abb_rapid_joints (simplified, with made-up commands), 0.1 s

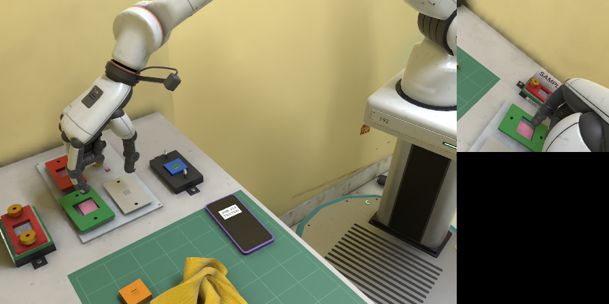R joints 35 46 74 20 35 -55, 732 -376 875, -2 1 -100, 98 -18 -2, 49, tips 21 18 177, 21 115 178, 9 62 105, -14 57 94, -30 55 85. Torso joints 503. Camera 1086 258 1449, -60 -53 -60, -66 75 0
MoveAbsJ [34.7,46.0,74.0,20.5,34.6,-54.8], v10, fine, tool0;
g_MoveTo 49.1;
Set_thumb [21.5,18.0,177.0];
Set_index [21.5,115.1,178.0];
Set_middle [8.6,61.7,105.3];
Set_ring [-13.8,56.7,94.1];
Set_little [-30.5,55.3,84.8];
Set_torso [503.3];

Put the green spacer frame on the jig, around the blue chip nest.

MoveAbsJ [33.5,52.5,63.1,16.7,37.8,-51.7], v500, fine, tool0;
g_MoveTo 49.5;
Set_thumb [21.6,17.7,177.0];
Set_index [21.5,115.3,178.0];
Set_middle [8.4,61.9,104.6];
Set_ring [-13.9,56.7,94.1];
Set_little [-29.8,55.5,84.2];
